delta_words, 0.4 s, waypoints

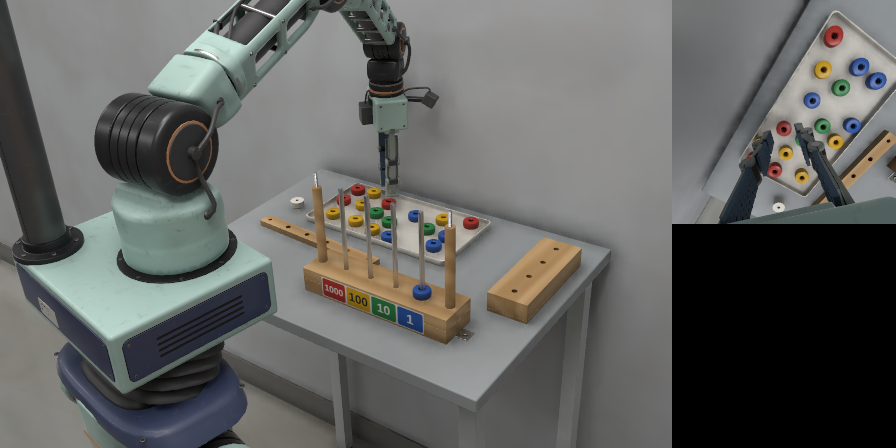R 55 719 1448, -1 100 0, 16 0 -99, 39. Base. Camera 781, -3 49 87, 100 7 0

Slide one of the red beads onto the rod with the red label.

R left 1 down 31 away 1 tipaway 0 B500500500
